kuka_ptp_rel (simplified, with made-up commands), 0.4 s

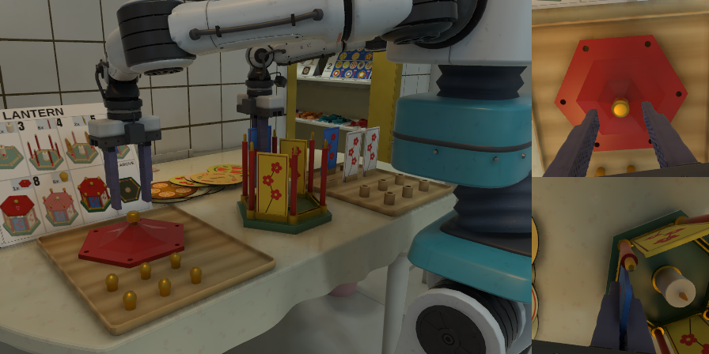R joints 89 1 -103 55 -84 79 -32, 546 0 126, -1 -1 -100, -100 7 1, 3. L joints 78 45 -88 66 85 -81 22, 561 354 102, 0 0 -100, 0 -100 0, 56. Torso joints 393. Base. Camera -203 745 391, 67 -69 -28, -71 -70 1

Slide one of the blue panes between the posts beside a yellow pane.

R: PTP_REL {A1 -1.49, A2 -2.06, A3 -0.73, A4 -3.20, A5 -0.54, A6 -0.20, A7 -0.73}
R: GRIP(0.0)
